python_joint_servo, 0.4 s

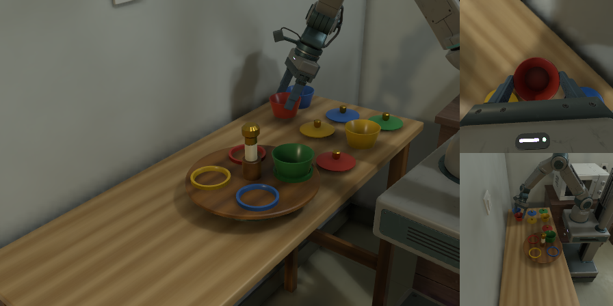R joints -12 33 -30 113 62 44 67, 574 -19 62, 26 33 -91, 79 -61 0, 83. Torso joints 439. Camera -190 932 574, 63 -61 -48, -71 -70 -5
arm.servo_j([-0.213, 0.581, -0.520, 1.966, 1.077, 0.771, 1.172])
arm.gripper.move(0.083)
torso.move(0.439)

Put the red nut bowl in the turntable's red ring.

arm.servo_j([-0.387, 0.416, -0.527, 2.045, 0.939, 0.764, 1.309])
arm.gripper.move(0.075)
